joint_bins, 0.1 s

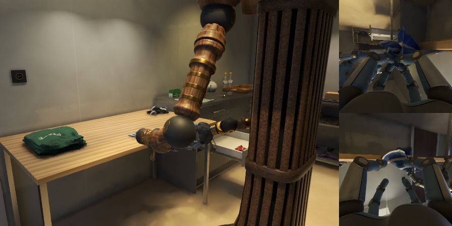R joints -27 -35 -11 115 -53 -22 7, 435 2 851, 86 31 -41, 3 76 64, 70, tips 0 -45 179, 45 0 179, 0 45 179, -45 0 179. L joints -75 -36 49 99 97 -43 -130, 503 91 835, 32 -86 -41, 56 52 -64, 5, tips 0 14 174, 12 -2 173, 1 -11 171, -10 4 171. Torso joints 488. Base. Camera -447 1040 1319, 68 -70 -22, -72 -70 0

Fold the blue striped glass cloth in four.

128 128 128 128 128 128 128 92 128 128 128 128 128 128 128 128 128 128 128 128 128 130 130 124 134 123 133 0 128 128 128 128 128 128 128 128 128 128 128 128 128 128 128 128
